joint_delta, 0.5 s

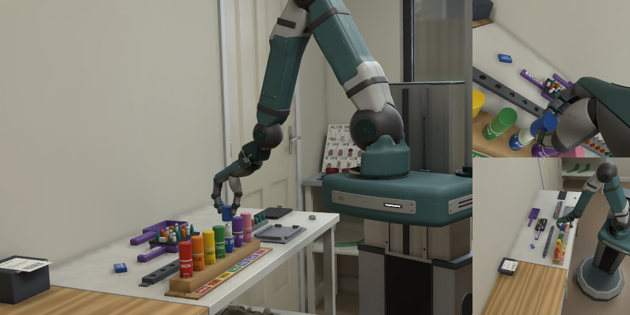R joints 80 20 143 -24 1, 145 -409 149, 2 -6 -100, 16 -98 7, 23, tips 16 27 124, 21 65 126, 4 65 125. Torso joints 736. Base. Camera 1228 824 487, -67 -73 -12, -74 68 -4

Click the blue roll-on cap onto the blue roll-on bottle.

R502508499495498486t501507498i499493498m501499499 B500500500
